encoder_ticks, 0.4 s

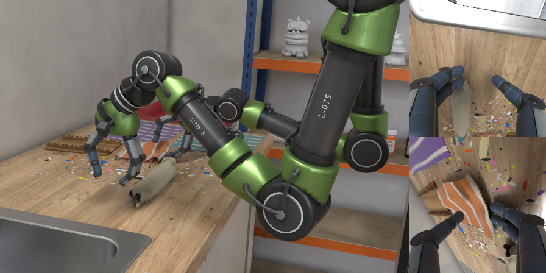R joints -1 -13 121 -13 -32 -161, 560 -224 947, 60 1 -80, -79 16 -59, 42, tips 0 -31 146, 12 28 146, -12 29 147. L joints -14 5 124 -12 -85 -168, 526 137 993, 10 0 -99, 99 4 10, 44, tips 0 31 146, 12 -30 147, -12 -30 146. Torso joints 647. Base. Camera 86 950 1330, 28 -92 -27, -95 -30 5
2033,1899,3427,1901,1678,213,42,0,-31,146,12,28,146,-12,29,147,1889,2110,3461,1917,1084,142,44,0,31,146,12,-30,147,-12,-30,146,647,0,0,2048

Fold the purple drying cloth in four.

2023,1877,3494,1908,1601,201,44,0,-32,145,12,30,146,-12,30,147,1889,2110,3461,1917,1084,142,45,0,32,146,12,-30,146,-12,-30,146,647,0,0,2048
